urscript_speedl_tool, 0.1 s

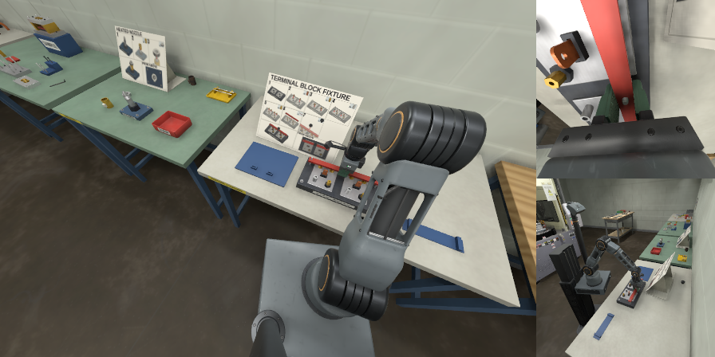R 317 604 445, 0 100 0, 43 0 91, 24. Base. Camera 671, 0 83 56, 100 0 0

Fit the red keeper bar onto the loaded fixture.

speedl(in_tool([0.000, 0.000, 0.000, 0.00, 0.00, 0.00]), a=5)
rq_move(147)
set_base([0.000, 0.000, 0.00])
